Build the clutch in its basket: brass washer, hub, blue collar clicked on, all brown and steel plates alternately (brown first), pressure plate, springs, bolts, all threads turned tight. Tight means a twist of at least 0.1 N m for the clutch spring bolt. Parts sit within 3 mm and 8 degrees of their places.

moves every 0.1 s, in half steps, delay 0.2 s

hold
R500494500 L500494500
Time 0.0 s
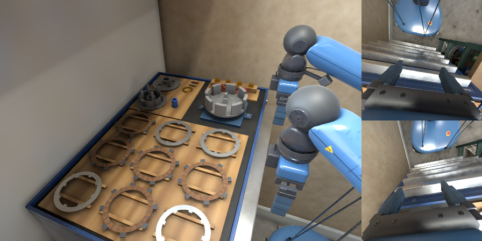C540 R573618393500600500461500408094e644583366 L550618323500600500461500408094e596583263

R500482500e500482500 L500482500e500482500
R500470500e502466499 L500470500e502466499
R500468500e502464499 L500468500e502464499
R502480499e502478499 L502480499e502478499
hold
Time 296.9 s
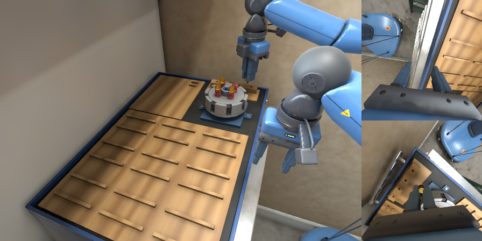C540 R551600419500600500552500415013e622559387 L544603332490599509407487534051e607577280

R473472460499394501500
R471472462499394501500
R475474463500400500500
R478476466501410501500
R483486475500428500500
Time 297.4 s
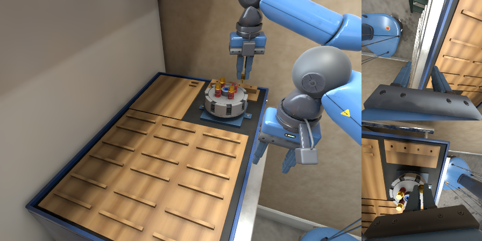C540 R543592408500600500600500498013e616555384 L544603332490599509407487534051e607577280

R487494482500448500500
R494500490499470501500
R499502496499486501500
R499504499
R500502500500498500500
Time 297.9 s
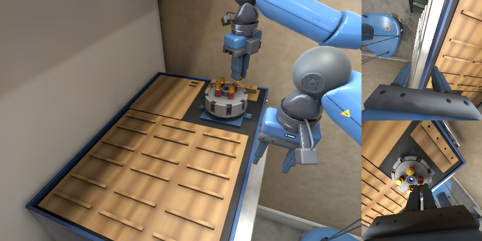C540 R539589402500600500583500555013e613553382 L544603331490599509407487534051e607577280

hold
hold
hold
hold
hold
hold
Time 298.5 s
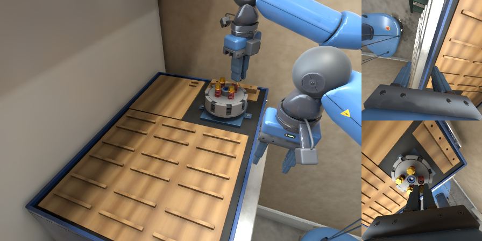C540 R539590402500600500582500557013e613553382 L544603332490599509407487534051e607577280

hold
R499500501
R496502504
R494502508
R494502508
R495504507
R498508504
R500510500
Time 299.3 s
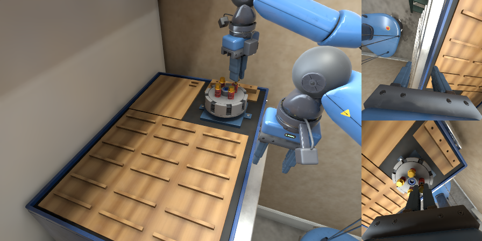C540 R538590403500600499582500557013e612552382 L544603332490599509407487534051e607577280

R501510499
R500510500
R500508500
hold
hold
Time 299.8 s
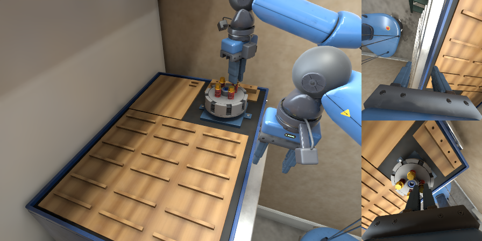C540 R538593404500600500582500557013e612552382 L544603332490599509407487534051e607577280

R500502500500546500500
R500500500500592500500
R500500500500606500500
R500500500500608500500
R500500500500608500500
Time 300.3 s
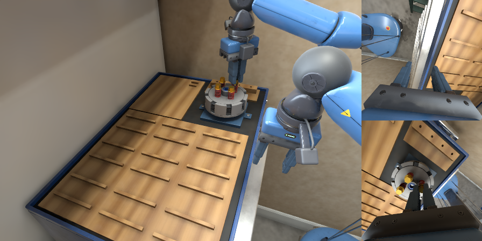C540 R538593404500600500596500527013e612552382 L544603331490599509407487534051e607578280

R500500500500608500500
R500500500500608500500
R500500500500610500500
R500500500500610500500
R500500500500608500500
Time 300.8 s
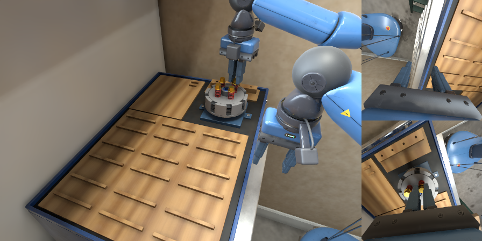C540 R538593404500600500573500432013e613553382 L544603331490599509407487534051e607577280

R500500500500608500500
R500500500500608500500
R500500500500608500500
R500500500500608500500
R500500500500608500500
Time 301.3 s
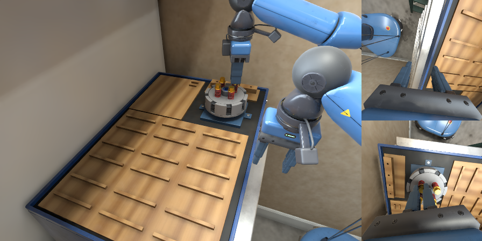C540 R538593404500600500479500402013e612553382 L544603332490599509407487534051e607577280

R500500500499608501500
R500500500499608501500
R500500500500608500500
R500500500500610500500
R500500500499608501500
